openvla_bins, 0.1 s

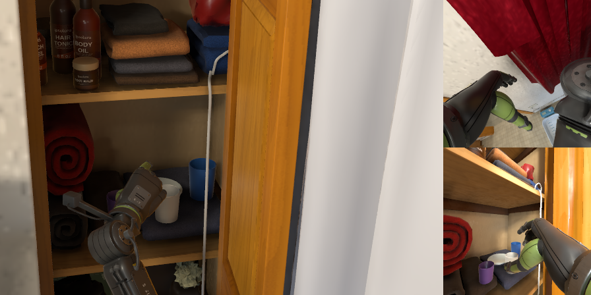R -176 75 1492, -17 1 99, 59 -80 11, 53, tips 15 1 125, 15 93 125, 6 43 75, -10 40 66, -21 39 59. L -802 261 861, -4 90 43, 27 43 -86, 96, tips 15 12 123, 21 -106 124, 4 -106 125, -13 -107 122, -28 -104 102. Camera 923, 4 -90 -43

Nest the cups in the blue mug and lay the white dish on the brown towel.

126 133 137 125 124 155 139 128 128 128 128 128 128 128 128 128 128 128 128 128 128 128 128 128 128 128 128 128 255 128 128 128 128 128 128 128 128 128 128 128 128 128 128 128
